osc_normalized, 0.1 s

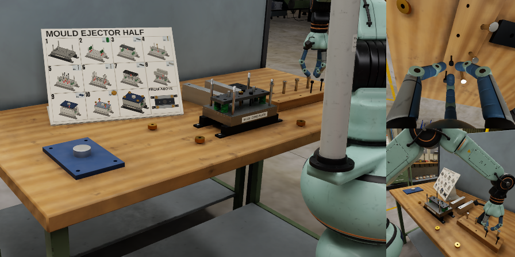R 431 -393 1011, -1 -1 -100, 97 -23 -1, 21, tips 0 -19 146, 16 10 146, -17 9 147. Base. Camera -540 973 1380, 72 -60 -35, -63 -78 4

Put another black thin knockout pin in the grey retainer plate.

[0.003, 0.000, -0.022, 0.000, 0.000, 0.000, 0.70, 0.000, 0.000, 0.000, 0.000, 0.000, 0.000, 0.000, 0.000, 0.000, 0.000, 0.000, 0.000]
